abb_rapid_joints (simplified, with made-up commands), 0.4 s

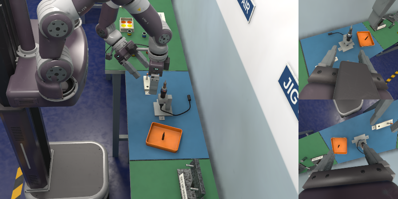R joints -12 8 31 102 0 38 22, 399 -120 241, 0 0 -100, 17 99 -1, 90. L joints -21 12 56 123 -13 -66 -3, 371 17 179, 66 -48 -58, -59 -81 0, 70. Torso joints 775. Base. Camera 216 -978 1077, 14 67 -73, 99 -11 9
T_ROB_R: MoveAbsJ [-11.7,8.2,31.2,102.2,-0.4,38.5,22.0], v10, fine, tool0;
T_ROB_R: g_MoveTo 89.8;
T_ROB_L: MoveAbsJ [-21.4,12.2,55.9,123.2,-13.2,-65.9,-3.3], v10, fine, tool0;
T_ROB_L: g_MoveTo 70.4;
Set_torso [774.7];
Set_base [0.0,0.0,0.0];

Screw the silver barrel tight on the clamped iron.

Stop;
